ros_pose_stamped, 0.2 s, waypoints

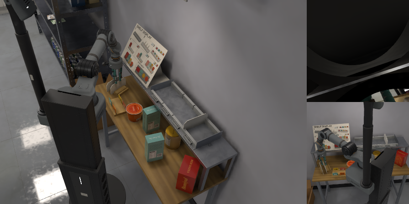R 655 33 117, 0 0 -100, -44 -90 0, 36. Base. Camera -974 -605 1512, 72 15 -68, 24 -97 4
pose: {position: {x: 0.6547, y: 0.0330, z: 0.1175}, orientation: {x: -0.975, y: 0.224, z: 0.001, w: 0.001}}
gripper: {position: 0.0362}
base: {forward: 0.0000, left: 0.0000, turn_left: 0.000}

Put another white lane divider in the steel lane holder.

pose: {position: {x: 0.6547, y: 0.0330, z: 0.0975}, orientation: {x: -0.975, y: 0.221, z: -0.001, w: 0.004}}
